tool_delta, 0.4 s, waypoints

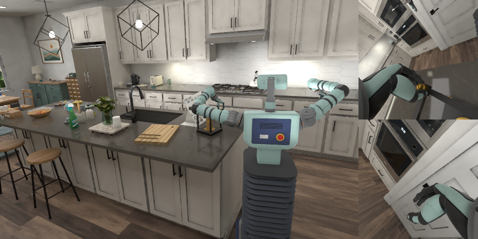R 1125 534 1788, 0 100 0, 96 0 -29, 26, tips 13 19 105, 20 59 106, 6 58 105. L 334 583 1984, 0 100 0, -97 0 -24, 11, tips 15 -27 104, 20 -51 105, 5 -51 105. Base. Camera 786, -2 31 95, 100 6 0

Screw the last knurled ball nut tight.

R500500500500500500501t500499500m500500500 L500500500500501515489t499481493i498510497m500507497 B500500500
